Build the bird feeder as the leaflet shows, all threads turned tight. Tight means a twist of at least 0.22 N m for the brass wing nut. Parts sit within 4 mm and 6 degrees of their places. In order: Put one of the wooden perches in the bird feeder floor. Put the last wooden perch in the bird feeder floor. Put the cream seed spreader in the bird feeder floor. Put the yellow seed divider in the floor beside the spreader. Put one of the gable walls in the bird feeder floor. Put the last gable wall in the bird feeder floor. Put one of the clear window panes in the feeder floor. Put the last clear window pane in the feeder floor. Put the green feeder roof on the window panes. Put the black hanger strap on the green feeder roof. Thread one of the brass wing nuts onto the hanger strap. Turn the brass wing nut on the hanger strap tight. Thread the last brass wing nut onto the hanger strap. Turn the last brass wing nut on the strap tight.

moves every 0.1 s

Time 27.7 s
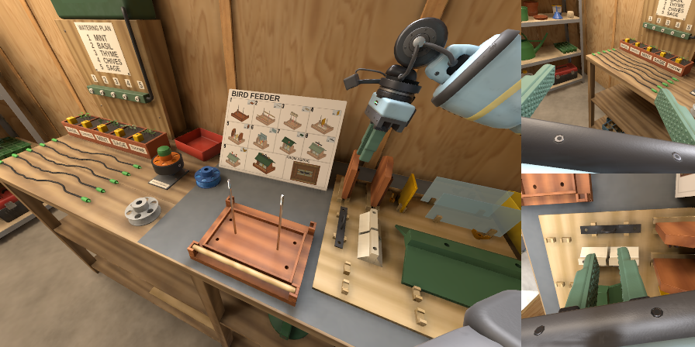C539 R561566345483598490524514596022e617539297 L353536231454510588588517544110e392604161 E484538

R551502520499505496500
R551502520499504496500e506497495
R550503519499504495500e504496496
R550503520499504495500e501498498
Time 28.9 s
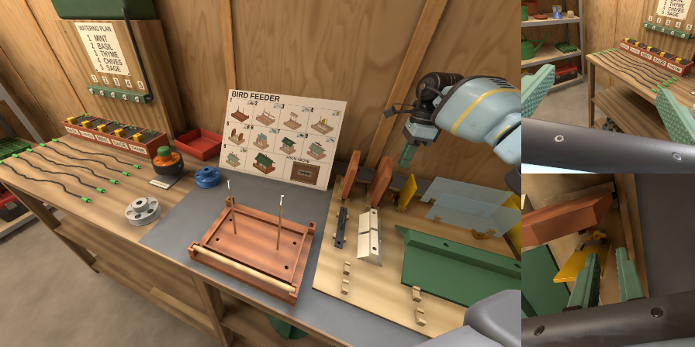C539 R607594373494599486539515591019e609545303 L353537231454510588588517544110e392604162 E484538

R501534516501500499500
R501523511
R500511506
R500504502
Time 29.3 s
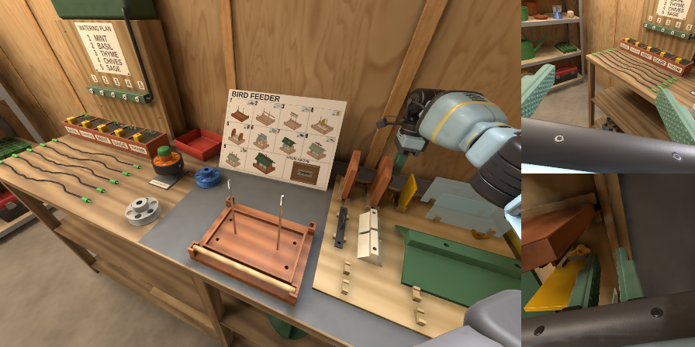C539 R607602377495599487539514591019e601549308 L353537231454510588588517544110e392604162 E484538

hold
hold
R500507500
R500515501499500501500
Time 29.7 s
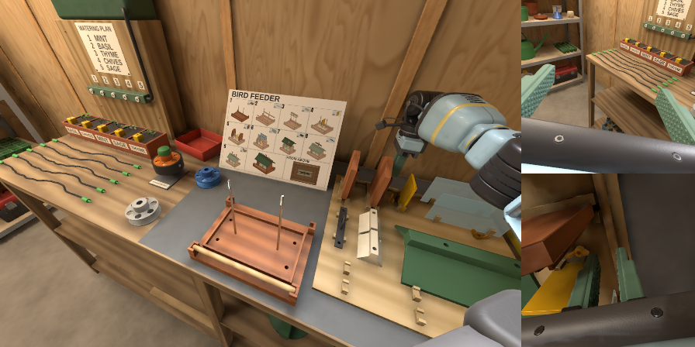C539 R608604377495599487539514591019e601549308 L353537231454510588588517544110e392604162 E484538

R500520501
R499520500
R500517499
R500513499
